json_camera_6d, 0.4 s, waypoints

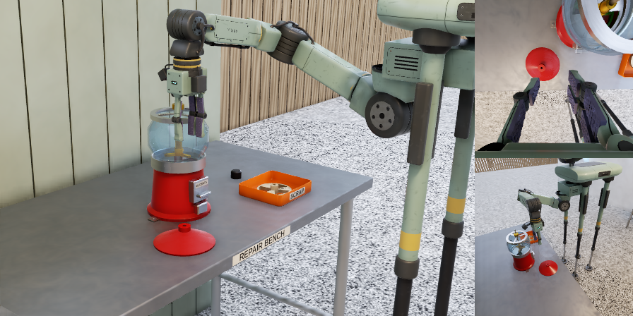R -117 -64 1476, -2 95 30, 63 -22 74, 46. Base. Camera 645, 2 -95 -30
{"arm": {"position": [-0.117, -0.064, 1.476], "rotation": [-0.775, -0.205, 0.598, 0.632, -0.224, 0.742], "gripper": 0.046}, "base": [0.000, 0.000, 0.000]}

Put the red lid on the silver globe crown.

{"arm": {"position": [-0.119, 0.044, 1.468], "rotation": [-0.974, -0.085, 0.210, 0.225, -0.286, 0.931], "gripper": 0.046}, "base": [0.000, 0.001, 0.000]}
